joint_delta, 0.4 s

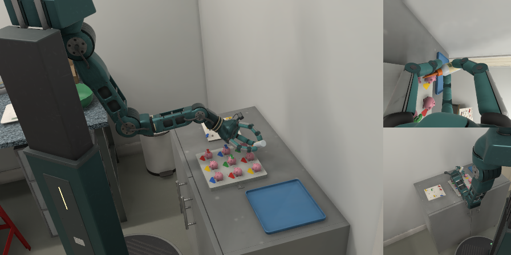R joints 54 11 84 -12 -46 71, 312 -508 96, -13 -97 -22, -66 -8 75, 26, tips 0 -20 152, 18 10 152, -20 11 153. Torso joints 706. Base. Camera -816 -923 943, 72 44 -53, 46 -88 -11

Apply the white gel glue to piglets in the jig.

R507501488504512494485t500503500i498501499m505495498 B500500500
